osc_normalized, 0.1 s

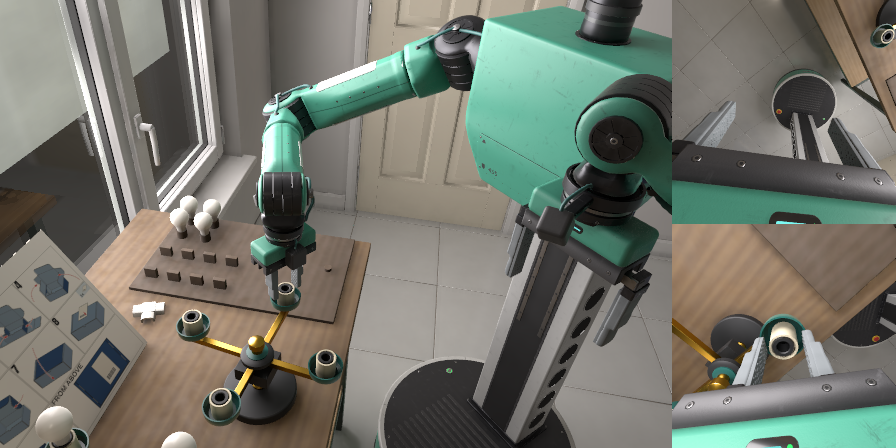R 524 -177 159, 0 0 -100, -99 -15 0, 42. L 411 253 443, 0 0 -100, 0 -100 0, 110. Base. Camera 850 454 840, -45 -66 -60, -84 54 4

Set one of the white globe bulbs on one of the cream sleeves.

[0.006, -0.081, 0.061, -0.001, 0.000, 0.074, 0.23, 0.001, 0.002, -0.001, 0.000, 0.000, 0.000, -1.00, 0.000, 0.000, 0.000]
